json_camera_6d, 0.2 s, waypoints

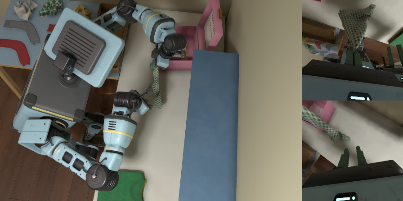R -15 17 1447, 43 8 90, 61 71 -35, 23. L 7 -161 1464, -44 36 82, -6 90 -43, 2. Base. Camera 2399, -1 -44 -90
{"right": {"position": [-0.015, 0.017, 1.447], "rotation": [0.666, -0.703, -0.250, 0.613, 0.707, -0.354], "gripper": 0.023}, "left": {"position": [0.007, -0.161, 1.464], "rotation": [0.898, 0.237, 0.370, -0.061, 0.901, -0.429], "gripper": 0.002}, "base": [0.000, 0.000, 0.000]}

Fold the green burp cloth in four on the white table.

{"right": {"position": [-0.015, 0.013, 1.445], "rotation": [0.658, -0.710, -0.253, 0.623, 0.701, -0.348], "gripper": 0.034}, "left": {"position": [0.007, -0.161, 1.464], "rotation": [0.900, 0.241, 0.363, -0.066, 0.899, -0.432], "gripper": 0.000}, "base": [0.000, 0.000, 0.000]}
